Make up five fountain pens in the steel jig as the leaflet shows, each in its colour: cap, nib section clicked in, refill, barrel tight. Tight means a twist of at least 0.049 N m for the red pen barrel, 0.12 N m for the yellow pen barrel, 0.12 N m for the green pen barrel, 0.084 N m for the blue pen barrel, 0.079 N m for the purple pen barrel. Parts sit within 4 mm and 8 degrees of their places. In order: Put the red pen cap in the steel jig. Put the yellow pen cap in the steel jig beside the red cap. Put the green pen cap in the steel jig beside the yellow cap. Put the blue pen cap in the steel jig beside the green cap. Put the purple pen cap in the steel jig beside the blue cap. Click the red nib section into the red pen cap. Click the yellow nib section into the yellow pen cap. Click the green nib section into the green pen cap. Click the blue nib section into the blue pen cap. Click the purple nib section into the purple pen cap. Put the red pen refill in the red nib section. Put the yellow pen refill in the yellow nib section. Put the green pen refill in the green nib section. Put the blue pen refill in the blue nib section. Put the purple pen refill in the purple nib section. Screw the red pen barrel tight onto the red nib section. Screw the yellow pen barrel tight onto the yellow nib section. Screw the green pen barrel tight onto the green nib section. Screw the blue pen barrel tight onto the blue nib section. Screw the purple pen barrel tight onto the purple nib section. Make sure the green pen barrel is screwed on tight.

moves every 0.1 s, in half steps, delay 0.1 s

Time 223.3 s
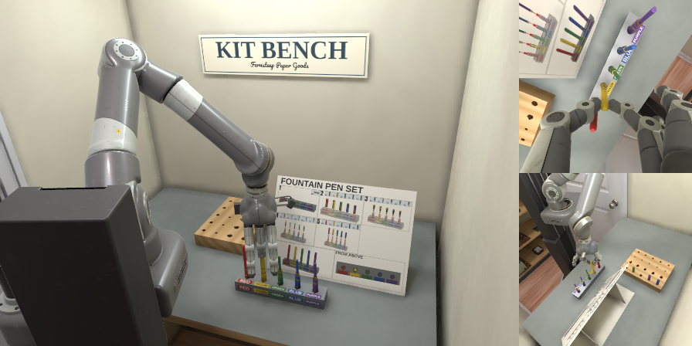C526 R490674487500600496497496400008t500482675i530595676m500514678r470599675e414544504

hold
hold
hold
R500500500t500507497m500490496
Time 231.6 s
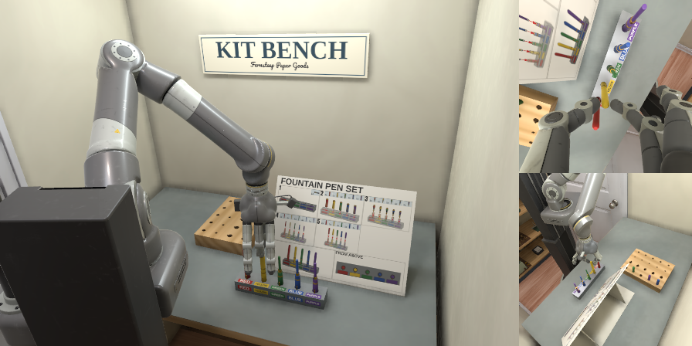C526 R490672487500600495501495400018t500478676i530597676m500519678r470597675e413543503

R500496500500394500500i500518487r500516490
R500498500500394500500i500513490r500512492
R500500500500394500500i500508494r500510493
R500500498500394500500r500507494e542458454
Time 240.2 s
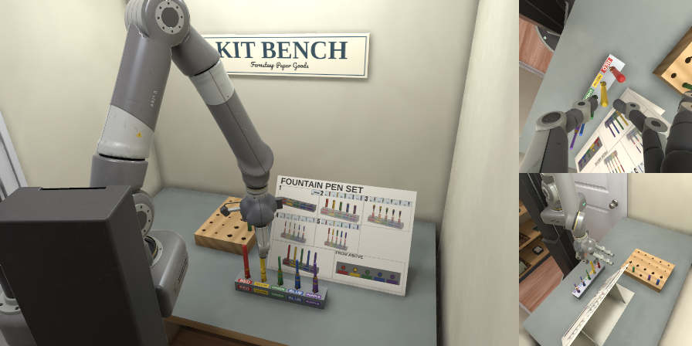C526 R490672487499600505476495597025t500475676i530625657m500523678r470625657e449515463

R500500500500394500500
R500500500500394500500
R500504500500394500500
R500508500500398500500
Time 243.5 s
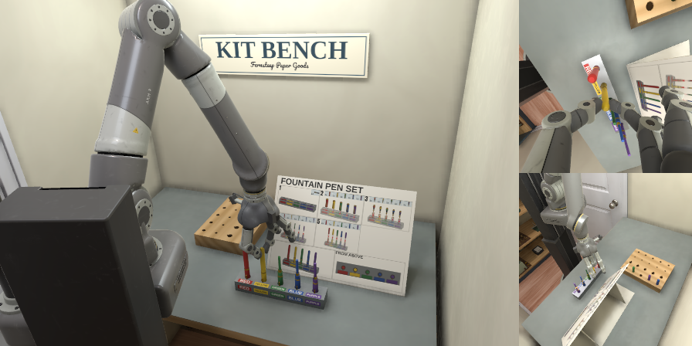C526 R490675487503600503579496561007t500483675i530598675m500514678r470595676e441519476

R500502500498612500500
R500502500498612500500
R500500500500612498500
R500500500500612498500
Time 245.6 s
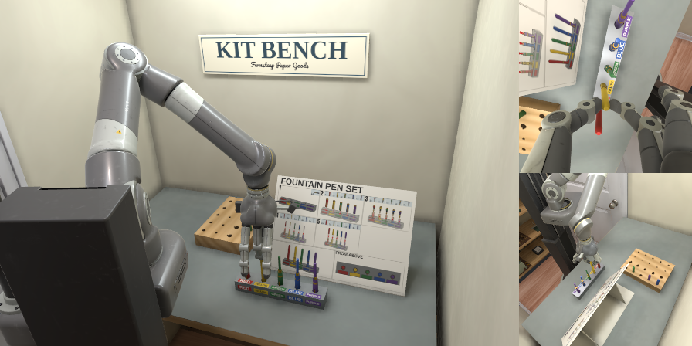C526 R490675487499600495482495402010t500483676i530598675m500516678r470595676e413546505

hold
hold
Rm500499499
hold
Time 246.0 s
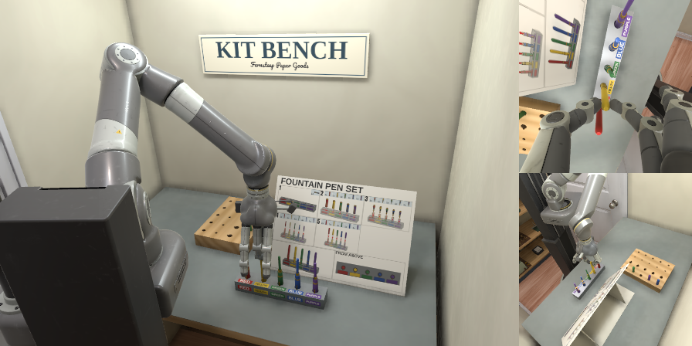C526 R490675487499600495482495402012t500481676i530599675m500517678r470595676e414546505

hold
Rt500501499
Rt500501500i500526482r500530481
Rt500504499i500523484m500493498r500527484
R500502500t500507498i500509493m500488496r500512493
Rt500508497i500495504m500487495r500495503
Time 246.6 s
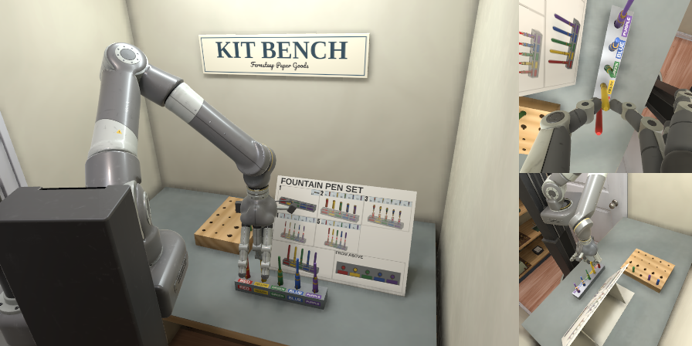C526 R490675487499600495482495402011t500482675i530619662m500516678r470619662e414546505

R500500500500498500500i500492506r500492506
R500500500500488500500i500492505r500493505
R500500498500476500500i500493505r500492505
R500500498500472500500i500492505r500493505e505490494
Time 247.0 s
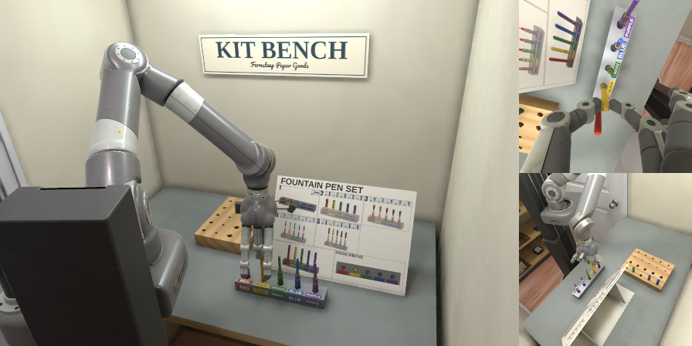C526 R490675487499600495488495401009t500482675i530609669m500515677r470610668e414546505

R500500500500476500500i500492505r500494503
R498500502500486500500i500497502
Ri500498501r500499500
R500500500r500496502
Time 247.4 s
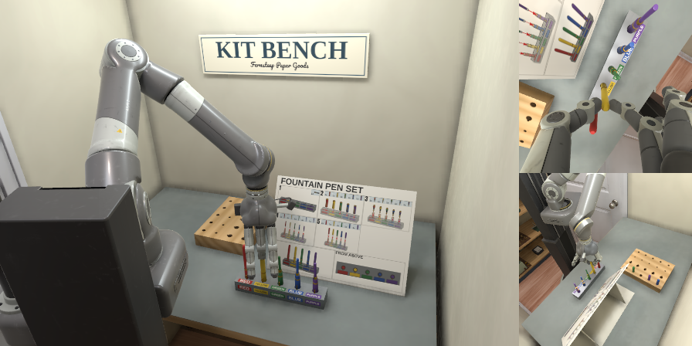C526 R490675487500600495503495400009t500482675i530603673m500515677r470603673e415544504

Ri500499500r500494503
Rt500506498m500491497r500496502
Rt500502499m500497499r500502499
R500498500t500499500m500501500r500505498
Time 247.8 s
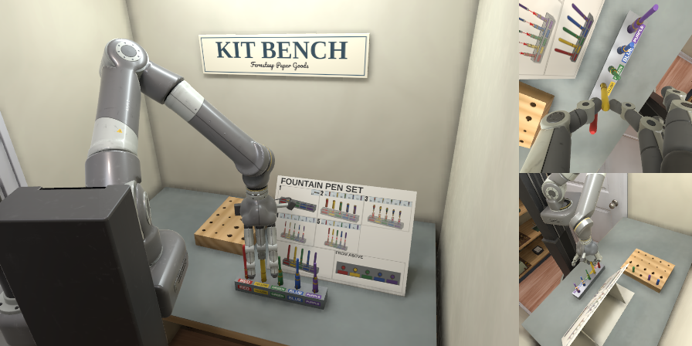C526 R490675487500600495503495400009t500482675i530601674m500515677r470599675e415544504

Rt500498500m500502500r500504498
R500496500t500497500m500503500
R500484500t500496500m500504500
R500470500t500491500i500511493m500508500r500511493
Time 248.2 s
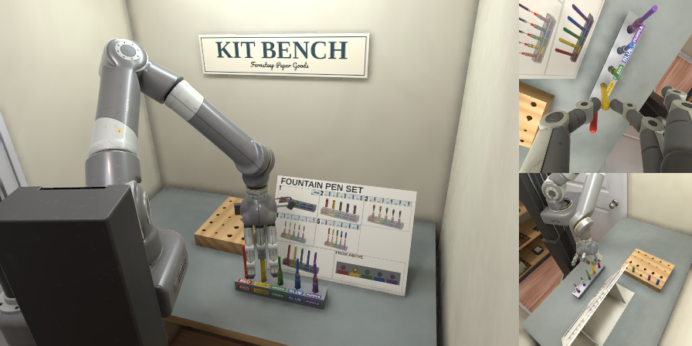C526 R490674487500600495503495400015t500480675i530602673m500518678r470603673e414544503

R496458500500494500500i500516489m500508500r500515490
R488454505500486500500i500516489r500515490
R467466517500472500500i500512491r500511491
R443484533500452500500i500508494r500507494
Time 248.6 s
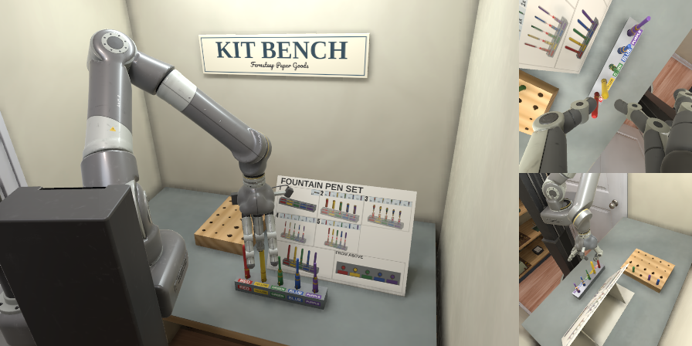C526 R489666487501600496508495400030t500472675i530616664m500526678r470616664e410538498

R424498547498432500500i500505496r500505496
R416504551498416500500
R422508553498408500500i500501499r500501499
R432512550498406500500
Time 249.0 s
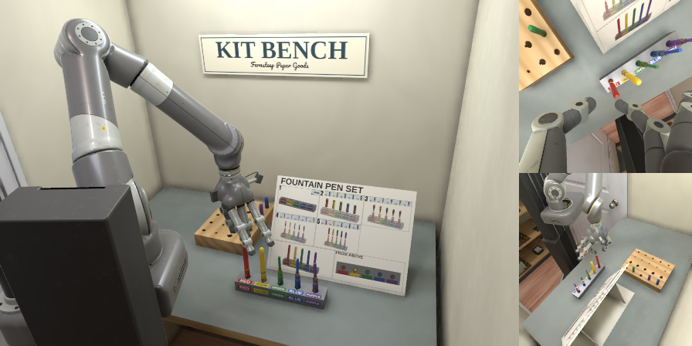C526 R474665497503600496554495416032t500471675i530624657m500527678r470624657e399530488

R442512551500408500500
R452512550500408502500r500501499
R460512552500408502500i500502498
R470512553502408500500e526488494
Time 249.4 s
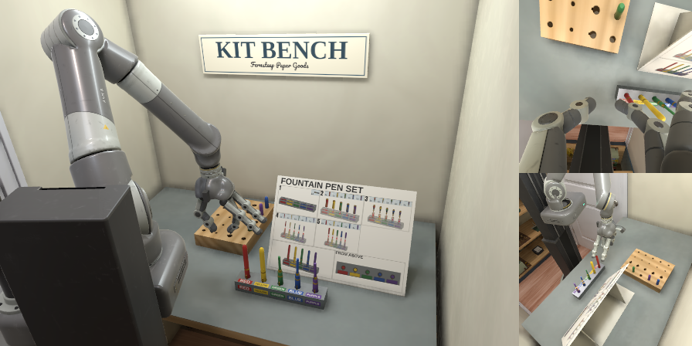C526 R459668509506600498598494482032t500471675i530623659m500527678r470624657e398524481

R483512556502408500500e530494503
R493512559500410500500e543498510
R510514565500412500500e556504519
R528516574502412502500e565514531
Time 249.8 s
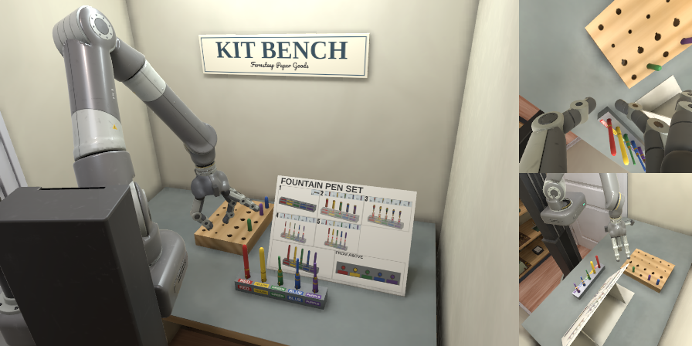C526 R456671522506600502586493551032t500471675i530623659m500527678r470625657e405523482

R553520582502422502500
R574522586502438500500
R581526575502466500500
R575526560
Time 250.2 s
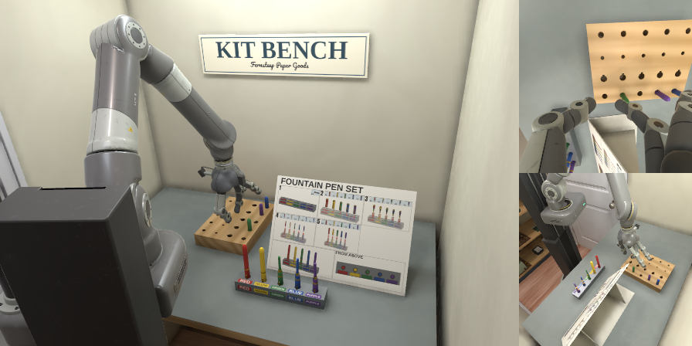C526 R469676541504600505547493588032t500471675i530623659m500527678r470625657e419529491

R553522538
R530518520502502500500
R513512507
hold
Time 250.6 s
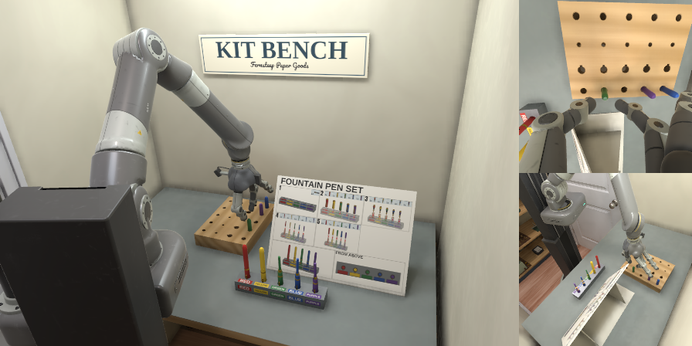C526 R479680548503600505545494589032t500471675i530623659m500527678r470625657e428538499

hold
hold
R500514500t500504500i500502498m500496500
R500528500
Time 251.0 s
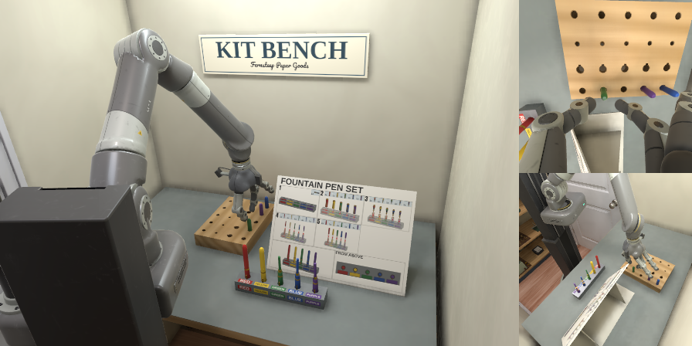C526 R479681548504600506546493589032t500471675i530623659m500527678r470625657e428538499

R502536500m500496500
R500534498t500504500m500496500
R500526498m500496500
R500516500t500503500m500496500
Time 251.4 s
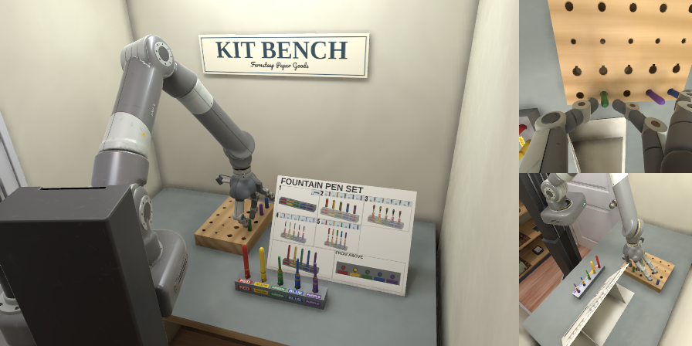C526 R479688548504600506546493588023t500475675i530622660m500522678r470625657e430542502

Rt500504500m500496500
R500502500m500496500
Rt500503500m500496500
Rt500503500m500496500
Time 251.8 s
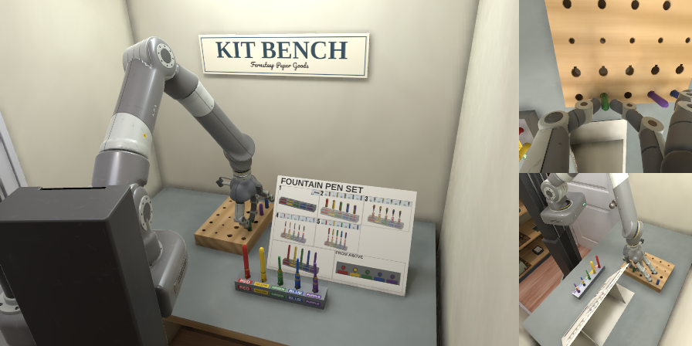C526 R479690548504600506546493588013t500480675i530622660m500517678r470625657e431543503

Rt500499501m500499500
R500496500t500502499i500502498m500495498r500498502
R500486500t500506498i500498501m500490496r500493506
R500470500t500509496i500494505m500486494r500493506
R500450498500496500500t500508497i500493506m500488495r500492506
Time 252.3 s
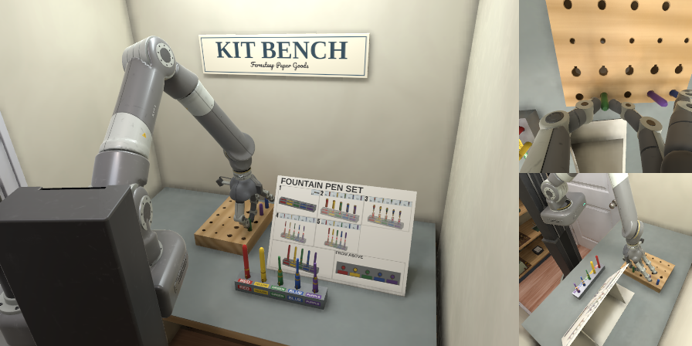C526 R479688548504600506546493588010t500481675i530620661m500515678r470622659e431542502

R497432492500490500500t500509497i500494504m500487495r500492506
R494412474500478500500i500495503r500492506e485438447
R490402451498468502500i500495503r500492505e488424427
R487414419498460500500i500493504r500492505
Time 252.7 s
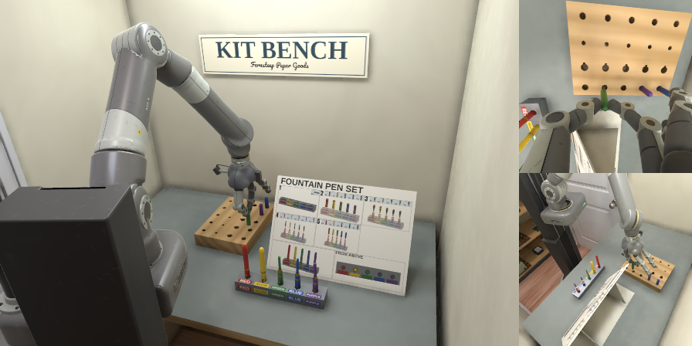C526 R478674545503600507538492592009t500482675i530610668m500514677r470612667e428532494

R489436395498454500500i500492505r500492505
R502458381498450500500i500493504r500492505
R513472376498448502500i500495503r500493504
R530478377498446502500
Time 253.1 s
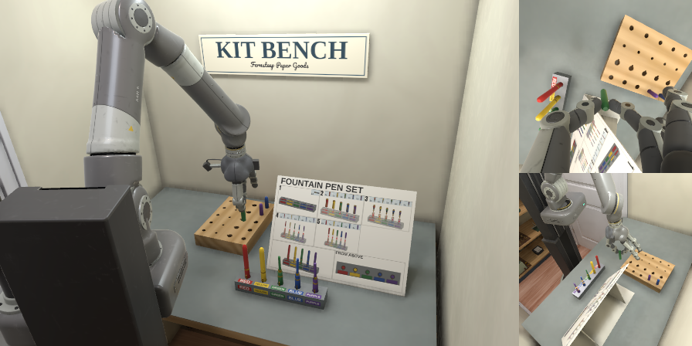C526 R476659524501600508505492600009t500482675i530602673m500514677r470603673e430516472

R546480382498446500500
R565484388496450500500
R576488399496456500500
R579494415498464500500
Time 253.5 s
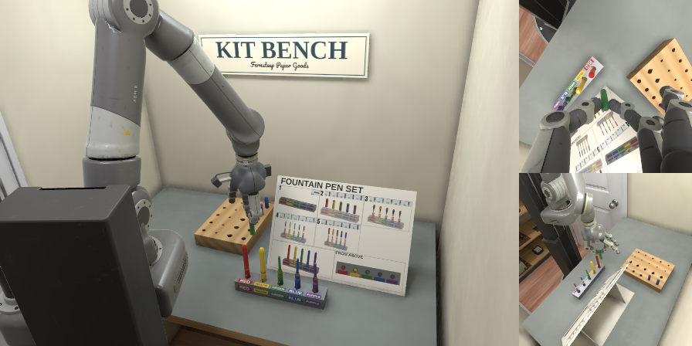C526 R486654498498600508465492593009t500482675i530600675m500514677r470599675e437509455

R574502431498474500500
R555512457498484500500
R528518479498490500500
R511512493e507508515
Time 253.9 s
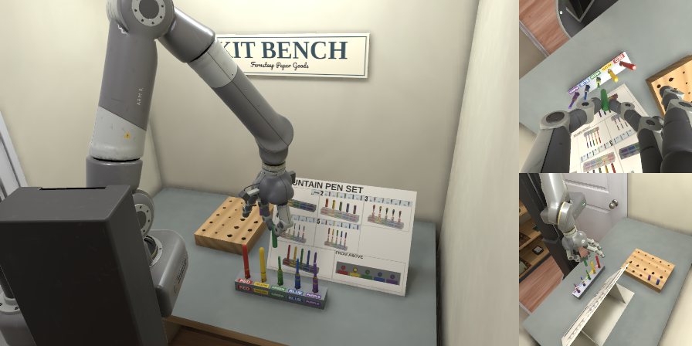C526 R501654483495600507446492584009t500482675i530599675m500514677r470598675e445510453

hold
hold
hold
R500512498500500498500
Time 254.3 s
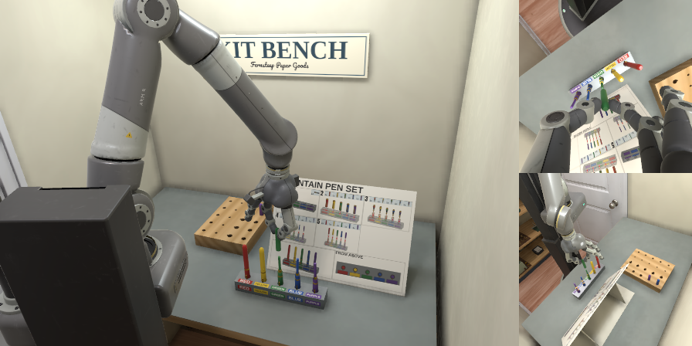C526 R502656483496600506444493583009t500482675i530599675m500514677r470598675e446511455

R498524496
R498526498500500498500
R500526500
R500530500
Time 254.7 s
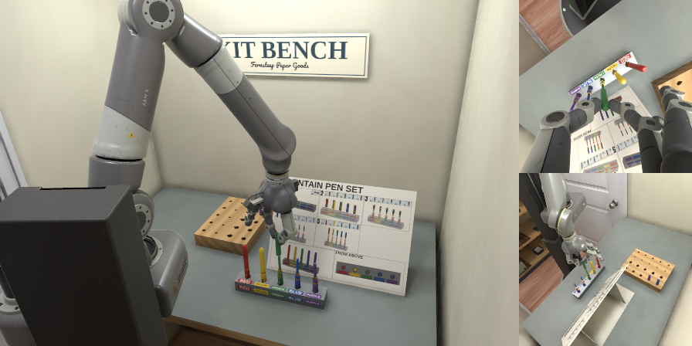C526 R502660482497600506444493583009t500482675i530599675m500514677r470598675e448512457

R500536500
R500538500
R500536500
R500530500
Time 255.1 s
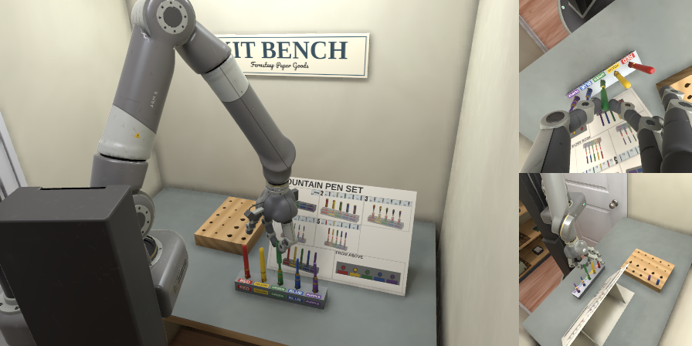C526 R502668482497600506444494583009t500482675i530599675m500514677r470598675e453516461

R500522500
R500516500
R500510500502504500500
R500506500502524500500
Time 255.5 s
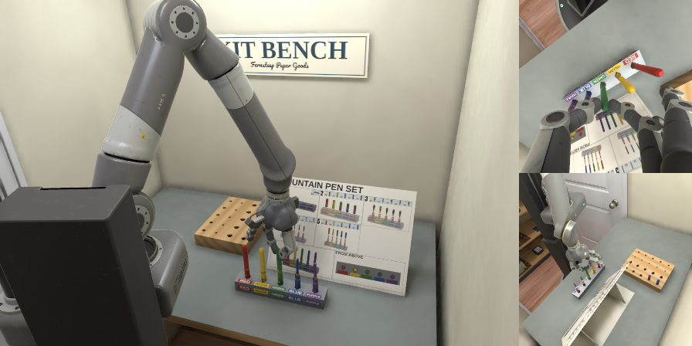C526 R502673482497600506444494583009t500482675i530599675m500514677r470598675e457518463

R500502500500550500500
R498500500500578500500
R498502500500598500500e469504533
R500502500500606500500
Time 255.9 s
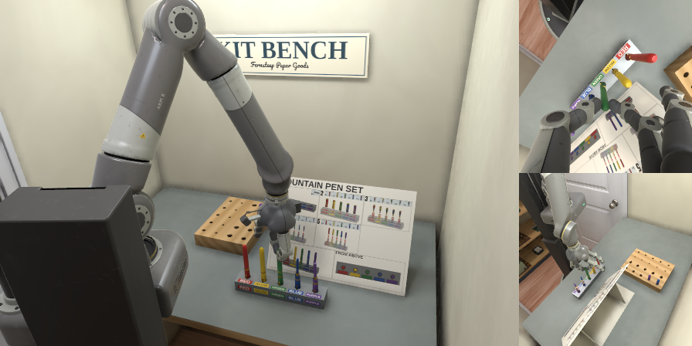C526 R502674482499600507478493597009t500482675i530599675m500514677r470598675e456519465

R500500500500606500500
R498500500500606500500
R498502500500608500500
R500502502500606500500e451528562
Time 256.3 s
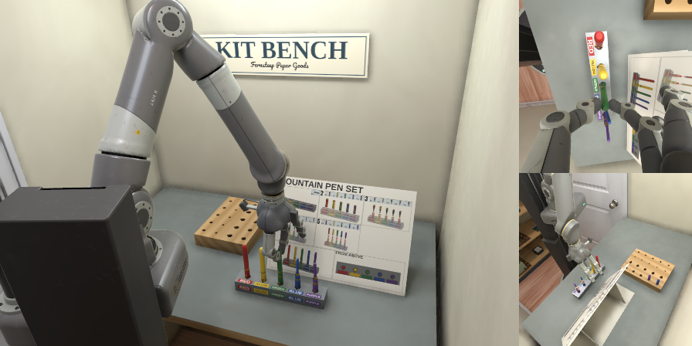C526 R502674482505600506556493582009t500482675i530599675m500514677r470598675e447521474

R500502502498606500500
R500502502498606500500
R500502500500608500500
R502502500500606500500
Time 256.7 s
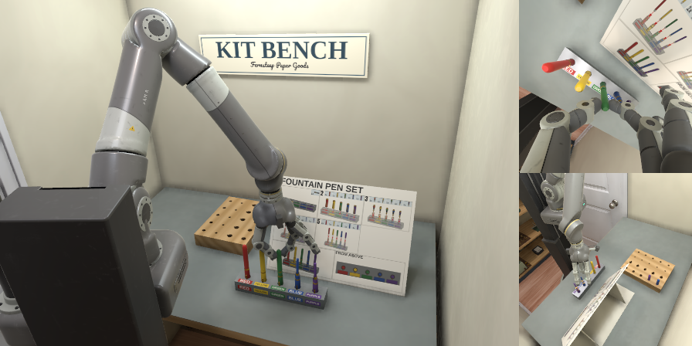C526 R502674482507600500599493514009t500482675i530599675m500514677r470598675e436528488

R502502500500606500500
R500502500500606500500
R500502500500606500500e463566555
R500502500498606500500
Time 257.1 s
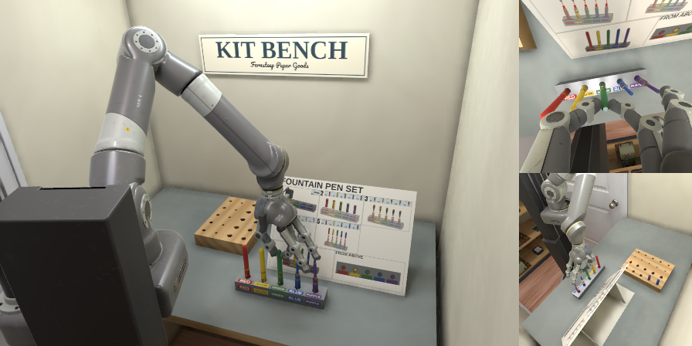C526 R502674482505600495577493437009t500482675i530599675m500514677r470598675e427539500

R500502500498606500500
R502502498500606500500
R502502498502606500500
R500502500500606500500
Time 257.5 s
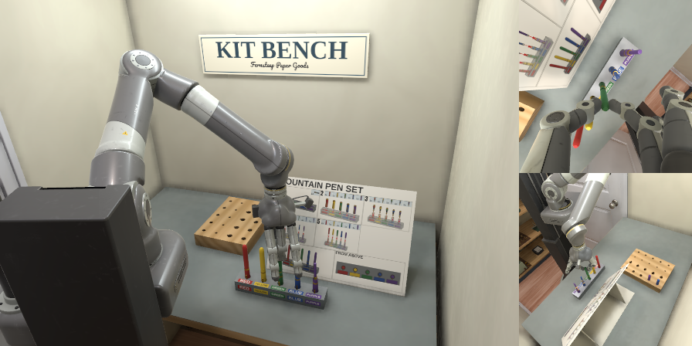C526 R502674482500600493506493400009t500482675i530599675m500514677r470598675e422553510

R500502500500608500500
R500502498500606500500
R500502498500602502500e502552520
R500502498500586502500
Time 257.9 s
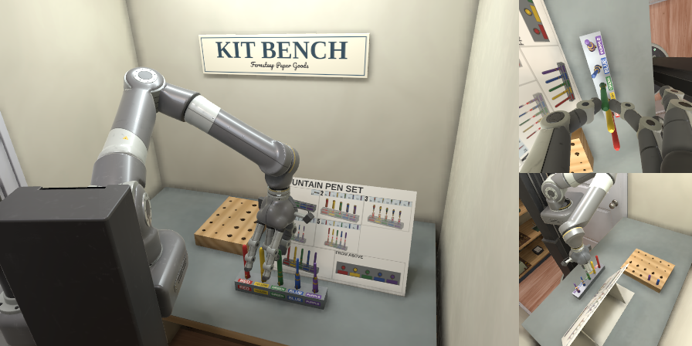C526 R502674482495600495431493428009t500482675i530599675m500514677r470598675e421565515

R500500498500564500500
R500500500500534500500
R500502500500510500500
hold
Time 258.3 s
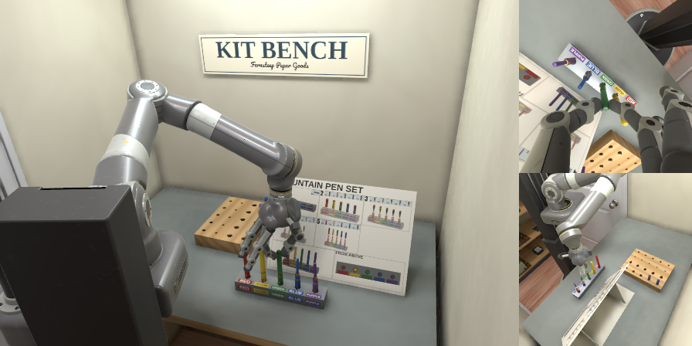C526 R502674482493600498405493469009t500482675i530599675m500514677r470598675e420572518

hold
R500500498t500506498m500491497r500499500
R500498498t500502499m500497499
R500498500t500499500m500501500r500501500
R500496500500496500500t500498500m500502500r500501500
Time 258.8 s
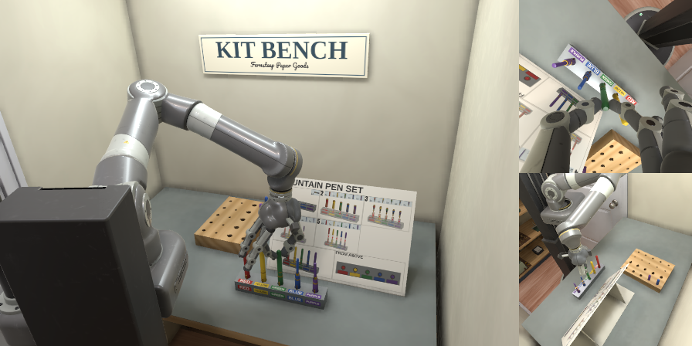C526 R502674482493600498405493470010t500481675i530599675m500515678r470597675e421572518

R500490500500474500500t500497500m500503500
R500486502500450500500t500496500m500504500
R500488502500424500500t500495500i500512492m500506500r500512492
R500490500500402500500i500515491r500519488
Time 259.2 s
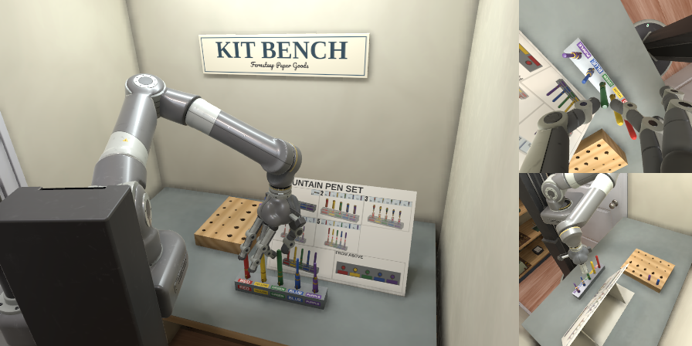C526 R502672482494600497417493445018t500478675i530600675m500519678r470599675e420568516

R500494500500394500500i500516490r500520487
R498498500500392500500i500513490r500514490
R498500500500394500500i500507494r500507494e502450474
R500500500500394500500t500499501r500504496
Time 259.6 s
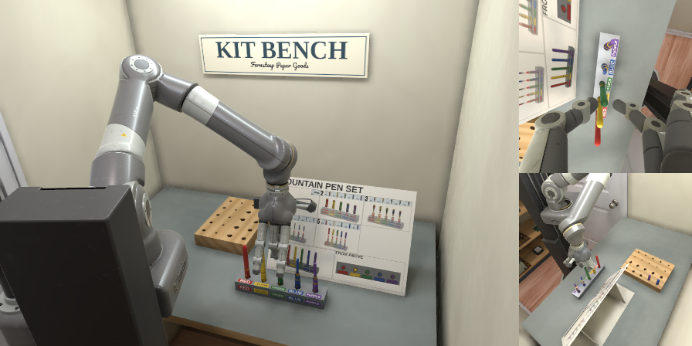C526 R502671482498600494483493402024t500475675i530617663m500523678r470621660e421555511

R500500500500394500500i500505496
R500500500500394500500r500502498
R498498500500394500500i500505496
R498498500500394500500i500504496
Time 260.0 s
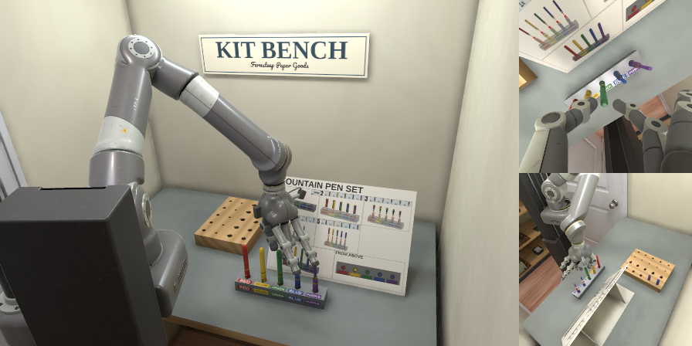C526 R503671482503600494553493415025t500474676i530620661m500523678r470624658e424542503

R500500500500394500500
R500500498500394500500i500504496
R500498498500394500500e539452442
R500498500500394500500
